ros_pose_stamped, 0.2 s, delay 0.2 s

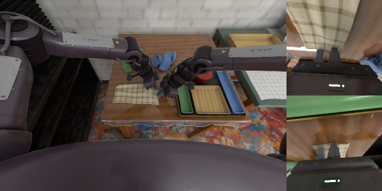R 432 -88 716, 1 43 -90, -100 1 0, 0. L 480 -72 717, 0 -42 -91, 100 -1 0, 0. Base. Head 0 60. Camera 121 -1 1249, 50 0 -87, 0 -100 0
right_pose: {position: {x: 0.4322, y: -0.0881, z: 0.7161}, orientation: {x: -0.686, y: 0.694, z: 0.153, w: 0.157}}
right_gripper: {position: 0.0000}
left_pose: {position: {x: 0.4800, y: -0.0722, z: 0.7167}, orientation: {x: 0.693, y: 0.688, z: -0.153, w: 0.152}}
left_gripper: {position: 0.0000}
base: {forward: 0.0000, left: 0.0000, turn_left: 0.000}
head: {pan: 0.000, tilt: 1.046}

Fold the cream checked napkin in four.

right_pose: {position: {x: 0.4321, y: -0.0887, z: 0.7124}, orientation: {x: -0.686, y: 0.694, z: 0.154, w: 0.155}}
left_pose: {position: {x: 0.4894, y: -0.0715, z: 0.7151}, orientation: {x: 0.693, y: 0.688, z: -0.152, w: 0.152}}
